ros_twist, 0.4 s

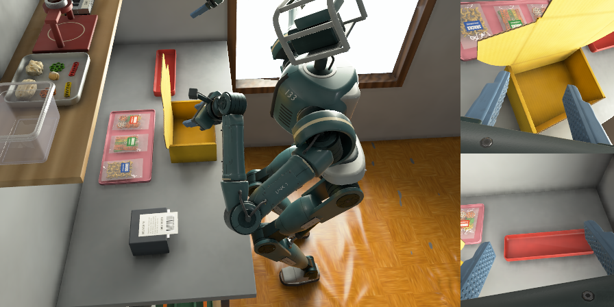R 409 -451 356, 81 -7 -58, 4 -98 18, 97. L 420 63 266, 54 -53 -65, -54 -81 22, 59. Base. Camera 373 991 1117, -5 -67 -74, -100 7 0

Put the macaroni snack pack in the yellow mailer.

right_twist: {linear: {x: 0.028, y: 0.052, z: -0.064}, angular: {x: 0.16, y: -0.02, z: 0.66}}
right_gripper: {position: 0.096}
left_twist: {linear: {x: -0.005, y: -0.042, z: -0.126}, angular: {x: 0.32, y: 0.38, z: 0.49}}
left_gripper: {position: 0.041}
cmd_vel: {linear: {x: 0.000, y: 0.000}, angular: {z: 0.000}}
